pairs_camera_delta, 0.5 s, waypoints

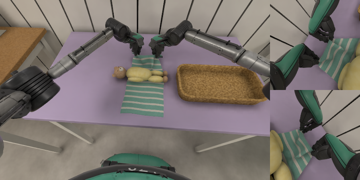R 109 -187 657, 3 49 87, -43 -78 45, 0, tips 14 37 125, 22 49 125, 4 49 126, -12 47 122, -28 49 110. L 9 -200 668, 1 48 88, -63 69 -37, 0, tips 14 -40 126, 23 -51 126, 4 -51 127, -13 -47 121, -28 -49 109. Base. Camera 499, -1 -54 -84

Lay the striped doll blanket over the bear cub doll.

R: position x=+0 y=+0 z=-10 rotation rx=+1.1 ry=+0.3 rz=+0.2 thumb thumb_x=+2 thumb_y=+18 thumb_z=-7 index index_x=-2 index_y=-10 index_z=-4 middle middle_x=+0 middle_y=-6 middle_z=-3 ring ring_x=+0 ring_y=+0 ring_z=+0 little little_x=+0 little_y=+0 little_z=+0 | L: position x=-1 y=-1 z=-10 rotation rx=-0.1 ry=+0.0 rz=+0.2 thumb thumb_x=+2 thumb_y=-21 thumb_z=-7 index index_x=-2 index_y=+11 index_z=-4 middle middle_x=+0 middle_y=+7 middle_z=-4 ring ring_x=+0 ring_y=-1 ring_z=+0 little little_x=+0 little_y=+0 little_z=+0 | base forward=+0 left=+0 turn_left=+0.0
